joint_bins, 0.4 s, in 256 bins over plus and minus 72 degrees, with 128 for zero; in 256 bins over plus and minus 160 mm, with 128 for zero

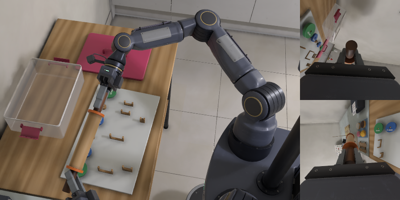R joints 32 64 73 77 -17 53 -160, 573 -2 273, 5 93 -37, 2 -37 -93, 25. L joints 74 80 77 102 22 18 -7, 583 217 185, 71 -70 7, 25 35 90, 25. Torso joints 504. Base. Camera 202 624 1303, 17 -55 -81, -95 -30 0

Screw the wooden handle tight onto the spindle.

125 123 119 127 140 128 162 44 128 128 128 128 128 128 128 0 128 128 128 128
